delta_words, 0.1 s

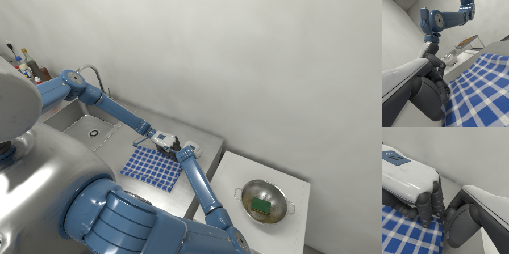R -1 1071 767, -18 98 13, 45 -4 89, 0, tips 30 62 114, 25 66 176, 9 62 106, -14 57 94, -31 55 85. L -62 1069 757, 45 87 -23, -77 50 39, 0, tips 30 -62 114, 24 -68 177, 9 -62 105, -15 -58 94, -31 -55 85. Camera 1149, 2 72 69, 100 -3 0

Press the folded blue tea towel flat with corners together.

R right 1 down 2 near 3 tipaway 0t500501500i499502501m500500501r500500500l500500500 L down 1 tipaway 0 open 1t500500500i500501499m500500500r500500500l500500500
